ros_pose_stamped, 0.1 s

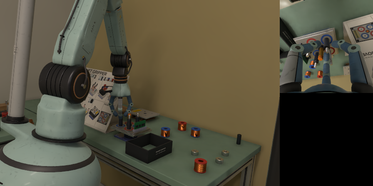R 332 129 109, 4 0 -100, 70 71 3, 32, tips 0 -24 146, 20 12 146, -21 12 147. Base. Camera -478 -728 472, 72 66 -22, 68 -73 5
pose: {position: {x: 0.3325, y: 0.1291, z: 0.1090}, orientation: {x: 0.382, y: 0.924, z: 0.009, w: 0.019}}
gripper: {position: 0.0319}
thumb: {thumb_x: 0.0000, thumb_y: -0.0241, thumb_z: 0.1464}
index: {index_x: 0.0203, index_y: 0.0122, index_z: 0.1460}
middle: {middle_x: -0.0207, middle_y: 0.0123, middle_z: 0.1467}
base: {forward: 0.0000, left: 0.0000, turn_left: 0.000}

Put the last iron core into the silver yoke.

pose: {position: {x: 0.3380, y: 0.1167, z: 0.1360}, orientation: {x: 0.386, y: 0.922, z: 0.005, w: 0.019}}
thumb: {thumb_x: 0.0000, thumb_y: -0.0249, thumb_z: 0.1464}
index: {index_x: 0.0204, index_y: 0.0121, index_z: 0.1460}
middle: {middle_x: -0.0207, middle_y: 0.0126, middle_z: 0.1467}
base: {forward: 0.0000, left: 0.0002, turn_left: 0.000}
